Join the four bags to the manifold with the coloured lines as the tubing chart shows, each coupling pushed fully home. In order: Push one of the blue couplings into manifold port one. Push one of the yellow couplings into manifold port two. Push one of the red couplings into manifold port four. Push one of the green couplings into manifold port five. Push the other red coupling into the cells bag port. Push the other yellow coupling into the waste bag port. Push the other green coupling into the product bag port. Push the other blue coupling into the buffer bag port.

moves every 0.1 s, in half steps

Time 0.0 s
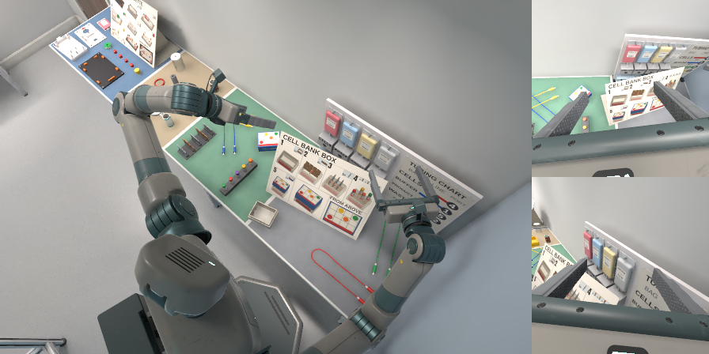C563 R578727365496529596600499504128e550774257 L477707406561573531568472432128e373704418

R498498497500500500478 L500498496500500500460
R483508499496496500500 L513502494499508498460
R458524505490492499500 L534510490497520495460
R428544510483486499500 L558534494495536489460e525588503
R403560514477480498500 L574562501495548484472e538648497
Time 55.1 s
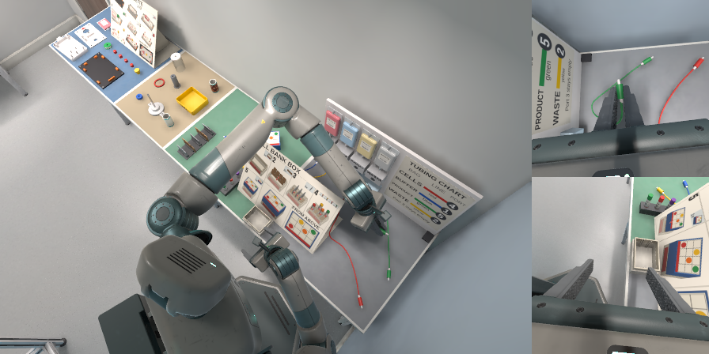C563 R464797333459577548572495569104e516801242 L578784336545588485446513417013e492689400

L529416579502422506500e505446485
L527412580502422511500
L520422580501422513500
L510444576498424515500
L496484576495424515500
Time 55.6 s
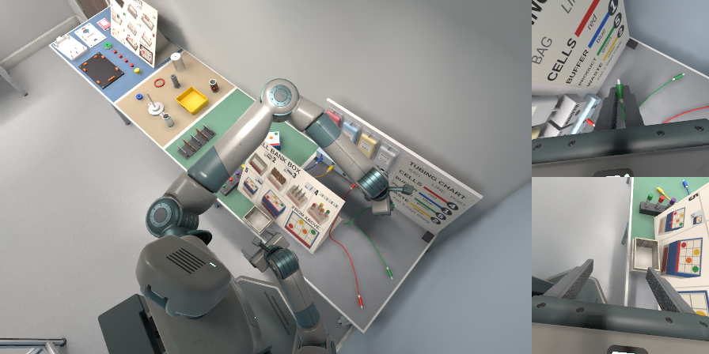C563 R464797333459577548572495569104e515800241 L583768354540591509498511401013e493678396

L483526575493424511500e512508490
L467578568492426505500
L456616561491428501500
L448642556492434498500
L449650551492440495500
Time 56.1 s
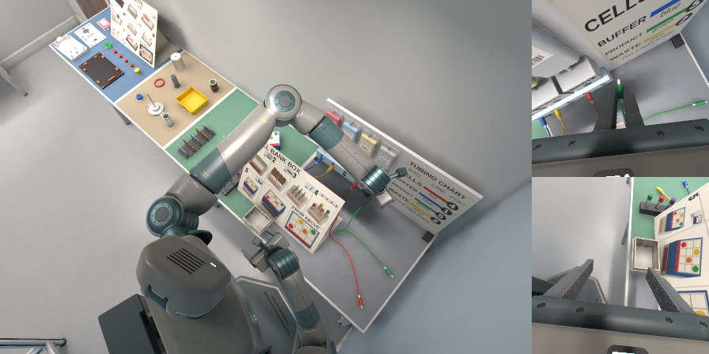C563 R465797333459577548572495569104e515800241 L577784368527594521549505413013e494686397

L459638547494450494500e497590514
L471616540494460494500
L484588531498474497500
L496562524499484498500
L500536514
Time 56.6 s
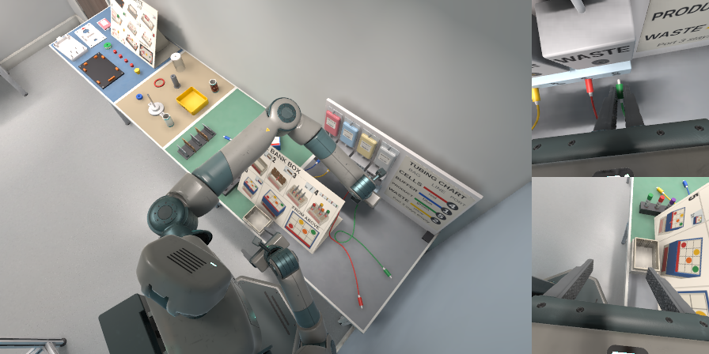C563 R464797333459577548572495569104e516801242 L571808377523594524571501430013e493702399

L502516506
hold
hold
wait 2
L499498498499498498500
L500498496
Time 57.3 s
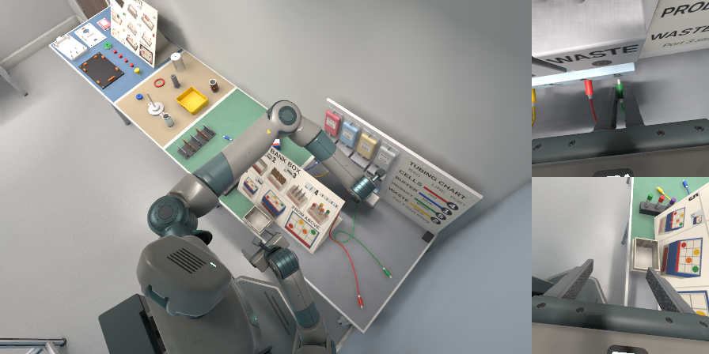C563 R464797333459577548572495569104e516801242 L572810378523594525572501431013e493704399

hold
hold
hold
L501496502
L502496506
L505494508
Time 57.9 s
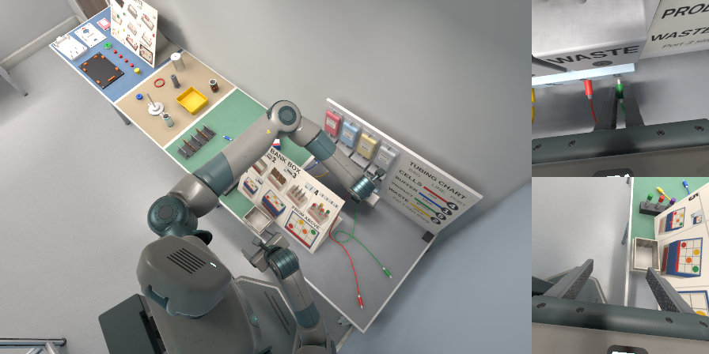C563 R464797333459577548572495569104e516801242 L572810378523594525572500431013e493704399

L506496510
L508496509
L508498509
hold
L505496508
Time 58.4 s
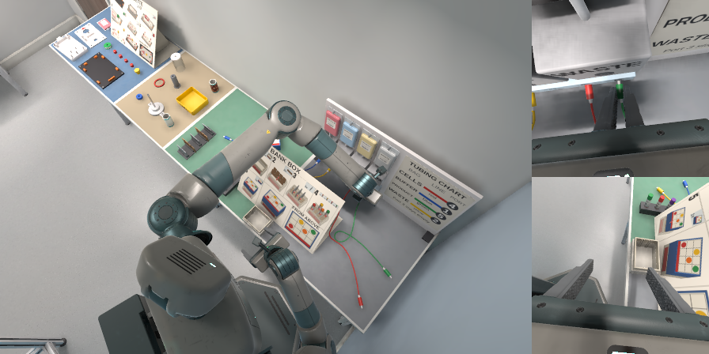C563 R464797333459577548572495569104e516801242 L573810379523594524572500431013e493705399

hold
hold
L508496509
L511496514
L512496516
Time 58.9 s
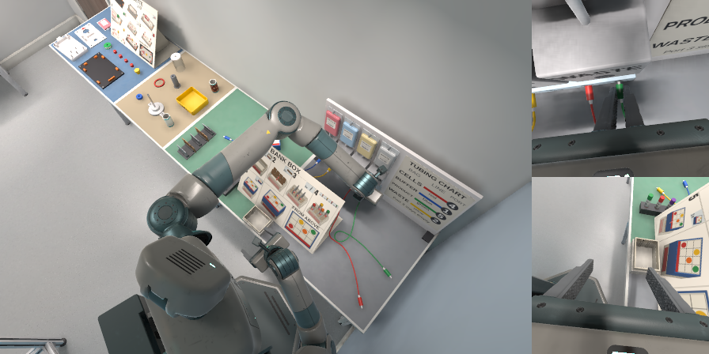C563 R464797333459577548572495569104e516801242 L574810380522595523572500431013e493705399

L515496519503500498500
L516496518
L516498518
L511496514
L510496512
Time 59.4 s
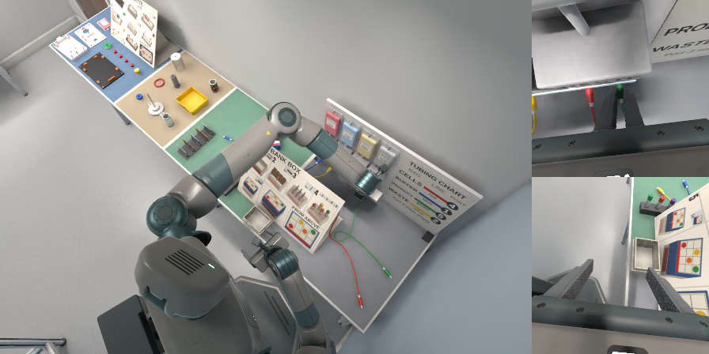C563 R464797333459577548572495569104e516801242 L574810380522595523572500431013e494705399

L502496506
L494496499
L493496497
hold
hold
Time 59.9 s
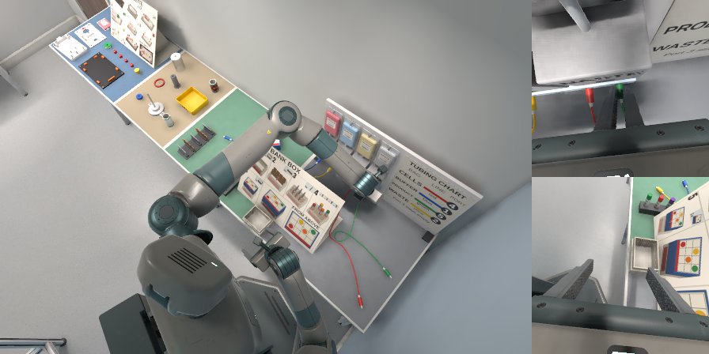C563 R465798334459577548572495569104e516801242 L574810380523594524572500431013e493705399

hold
L495496496500500500519
hold
hold
hold
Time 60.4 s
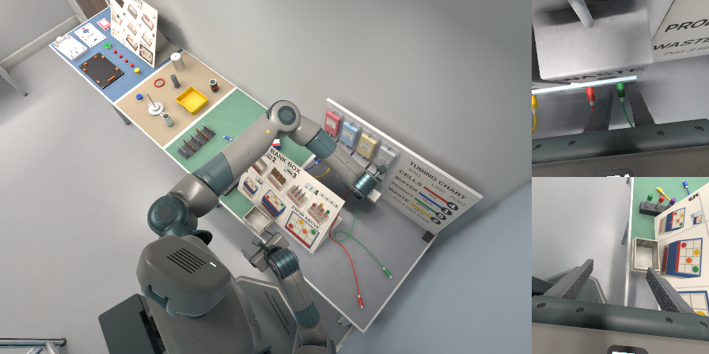C563 R464797333459577548572495569104e515801242 L574810380524594524572500431032e493705400

L499484491502502499500e504488495
Re502494496 L496458479502508499500e502468499
L498438452502522499500
L505438419502542499500
L516452395503560498500
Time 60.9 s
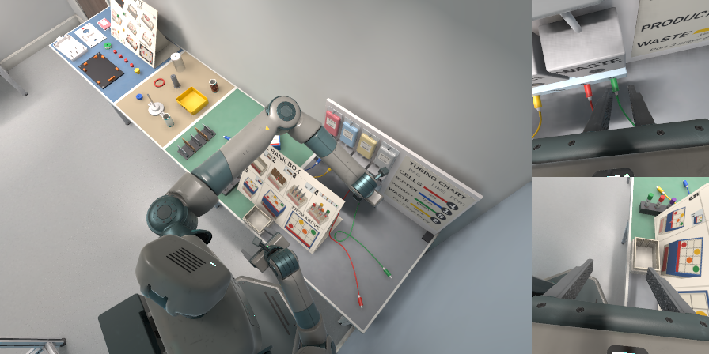C563 R464798333459577548572495569104e515800241 L574802374527594522564500423032e493699399

L524476381502570496500e524484475
L523494379502576496500e524494475
L519502381501576494500e524502475
L510502385500578493500e517502482
L499500390500576493500
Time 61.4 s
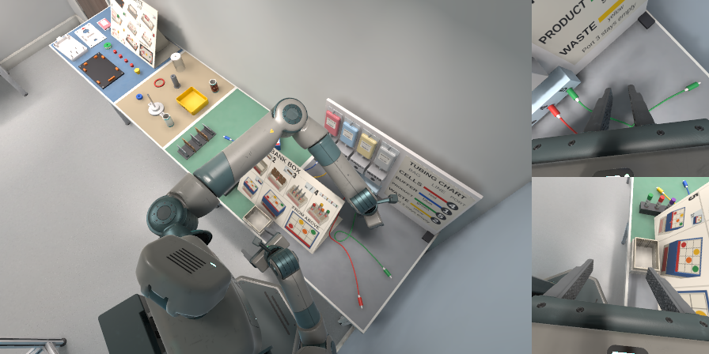C563 R465797333459577548572495569104e515800241 L578800350538592507516501401032e498696395

L487500394497578492500
L478498398497578492500
L469502399496578493500e504496495
L466504398496576493500e510494489
L464506395496576493500e518492479
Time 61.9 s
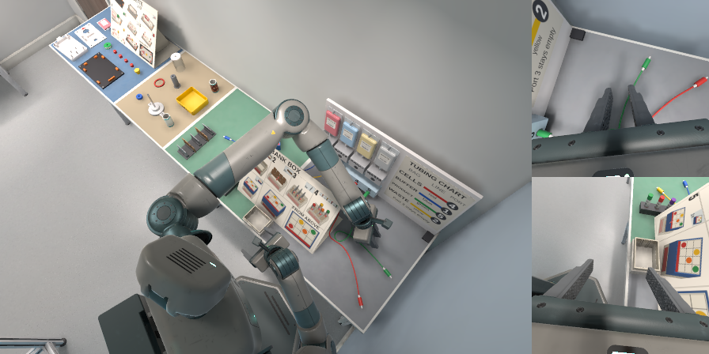C563 R464797333459577548572495569104e516801241 L574801328540590483460500408032e499696393

L463508393494576494500
L459508391495578496500
L456504393495578496500
L452502395495578496500
L447500398495576496500
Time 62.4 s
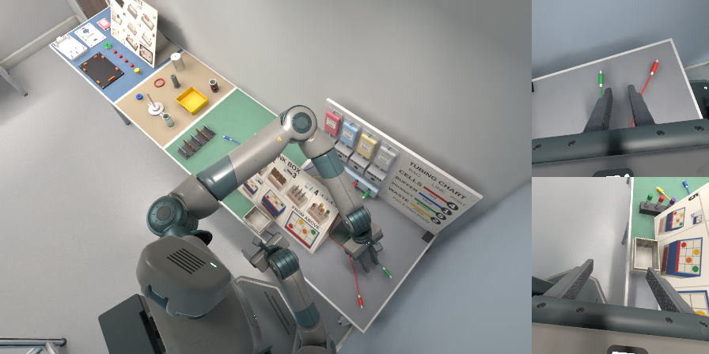C563 R465797333459577548572495569104e516801241 L566802306527588461418500443032e504696387

L448504403494574499500
L451512408494568499500
L460524421494554499500
L472534437496538498500
L484534460499522498500
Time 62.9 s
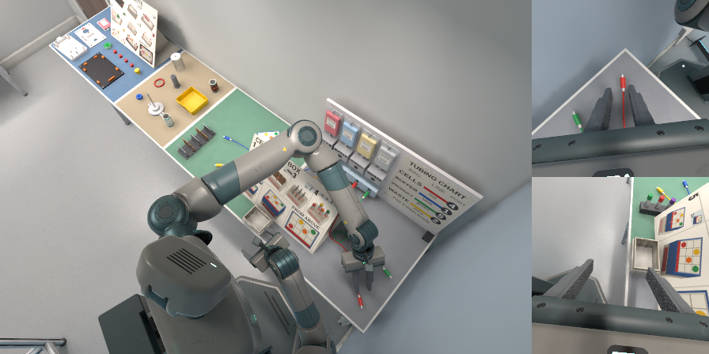C563 R465797333459577548572495569104e516801241 L558806288508586450401500484032e508708382

hold
L495508492
hold
hold
hold
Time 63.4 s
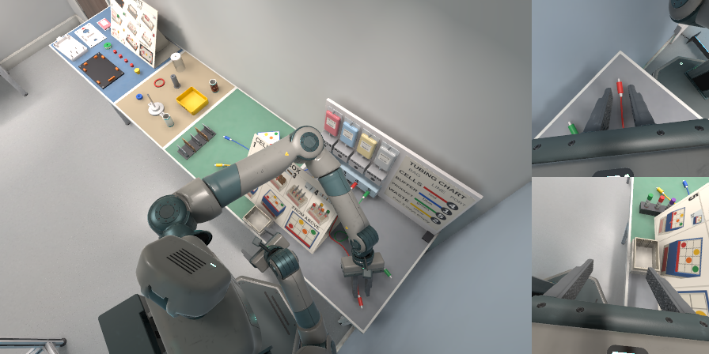C563 R465797333459577548572495569104e516801241 L557809286506586450401500489032e509711380

hold
hold
hold
L498500501
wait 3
L501520490
L503542482
L504558476e515542467
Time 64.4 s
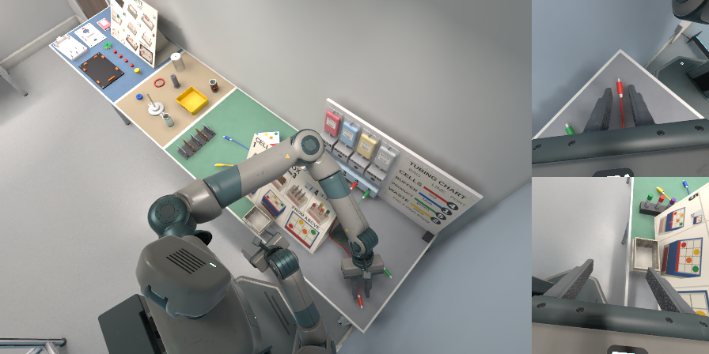C563 R464797333459577548572495569104e516801241 L557813284506586450401500489032e509713379

L506558475e515540464
L503548479e511534472
L500536486e508528479
L499520491e502520489
Le501512494
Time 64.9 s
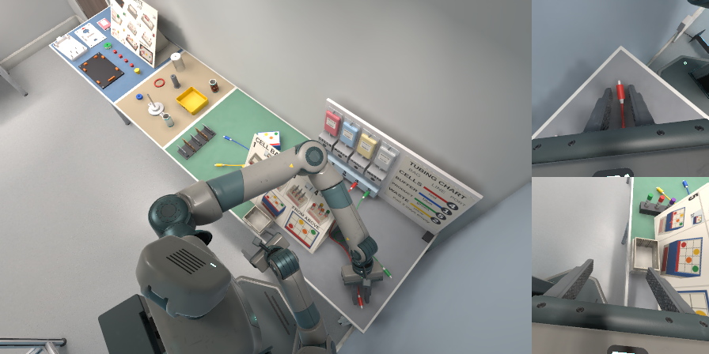C563 R465797333459577548572495569104e515800241 L558822281506586450401500489031e512719374

hold
L499500498500500500469
hold
hold
hold
L499500498502500499500
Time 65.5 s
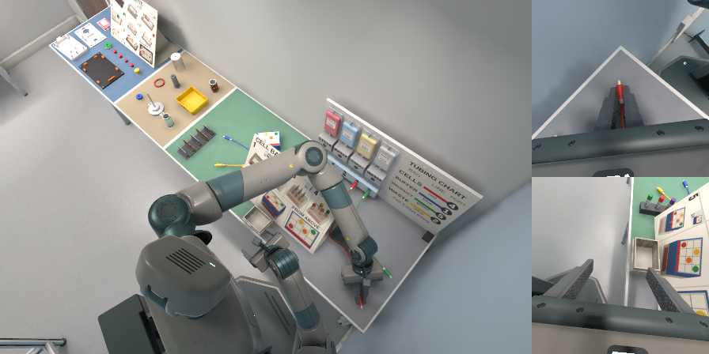C563 R464797333459577548572495569104e516800241 L558822281505586450401500489012e512720374

hold
hold
hold
L500470504500496500500
L502438515500492500500
L507398541499478498500
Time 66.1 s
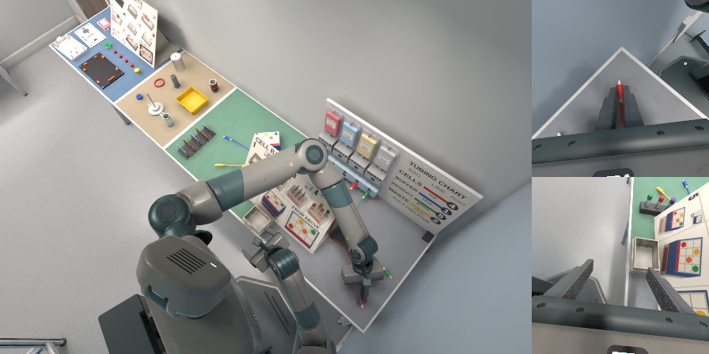C563 R465797333459577548572495569104e516800241 L558818282507587450401500487012e512716375

L511378569498464497500
L514372600498446497500
L518376621498434497500
L519384635498428497500
L521388641498424497500
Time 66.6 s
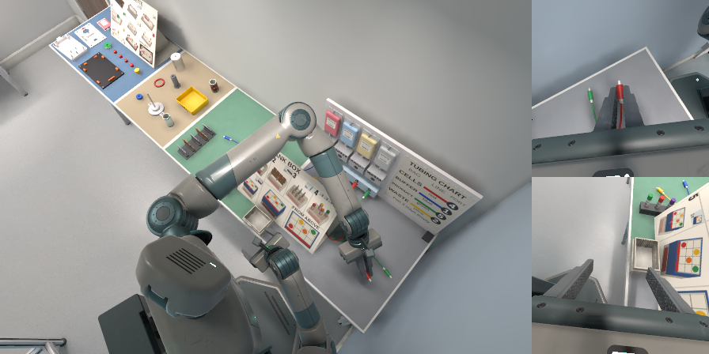C563 R464797333459577548572495569104e516800241 L562793302527586456413503452012e501690390

L521394641499424498500
L522398643500422500500
L517412650500422500500e415452561
L509426660500424500500e415460556
L497444670500428500500e408476561
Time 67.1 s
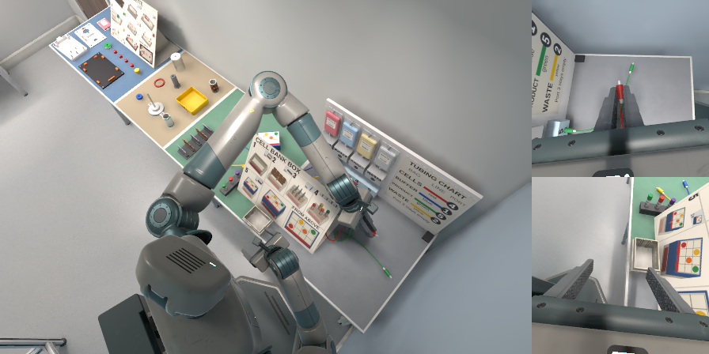C563 R464797333459577548572495569104e515800241 L566773334547585476451502413012e482677405

L486460677500432500500e405490560
L474476680499434498500e403500557
L464488682501436497500e403506552
L449498677502434499500e402514550
L434506672500430500500e406524546
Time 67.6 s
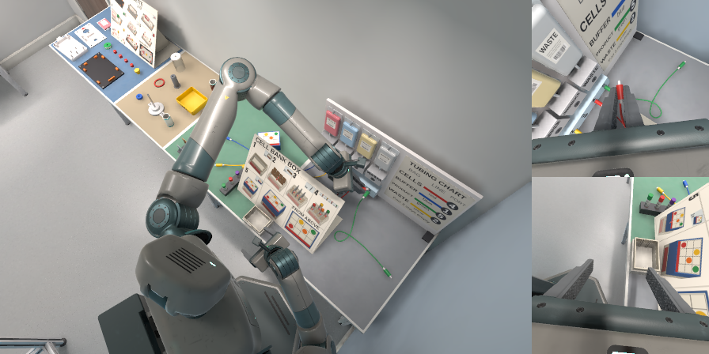C563 R464797334459577548572495569104e516800241 L560768372554584500498501400012e461677417

L416516660499426503500e410528541
L403526649499424503500e415532535
L393534634499424503500e423532528
L392538621498428504500e433534521
L403540604498436504500e444530516
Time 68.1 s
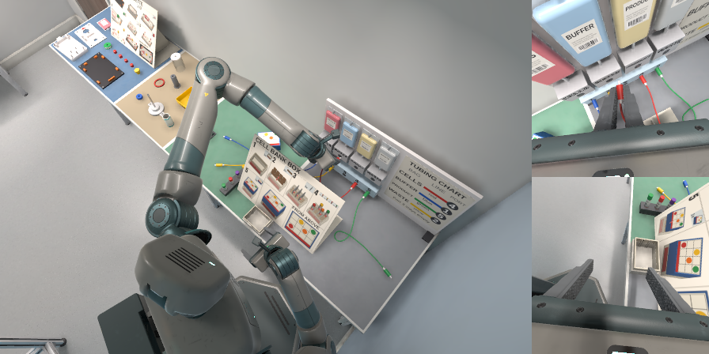C563 R464797333459577548572495569104e516800241 L541774403545585526549500413012e442683425

L421540588498446504500e458528512
L450540567499460503500e481524507
L473536548499474503500
L489524528
hold
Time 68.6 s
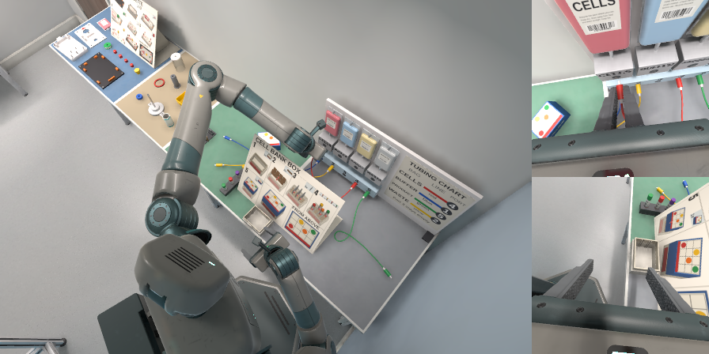C563 R465797334459577548572495569104e516800241 L530782418535587535572500430012e437688426

hold
hold
hold
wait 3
L501496494
hold
